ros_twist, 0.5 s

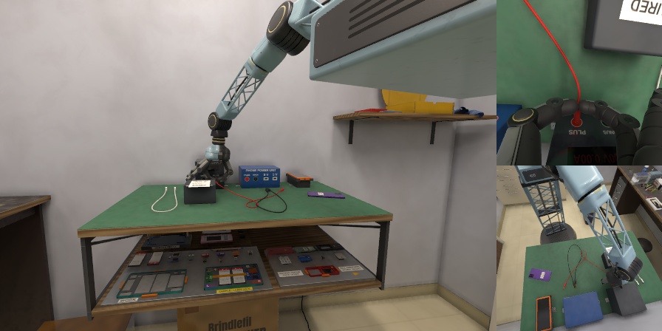R 937 165 869, 8 5 -100, 20 98 7, 0, tips 0 -14 159, 30 125 157, 0 8 161, -30 126 155. Camera -81 423 1076, 92 -38 -12, -38 -92 1

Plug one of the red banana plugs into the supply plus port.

twist: {linear: {x: 0.013, y: -0.003, z: 0.002}, angular: {x: -0.03, y: -0.17, z: 0.03}}
gripper: {position: 0.000}
thumb: {thumb_x: 0.000, thumb_y: 0.000, thumb_z: 0.000}
index: {index_x: 0.000, index_y: 0.000, index_z: 0.000}
middle: {middle_x: 0.000, middle_y: 0.000, middle_z: 0.000}
ring: {ring_x: 0.000, ring_y: 0.000, ring_z: 0.000}
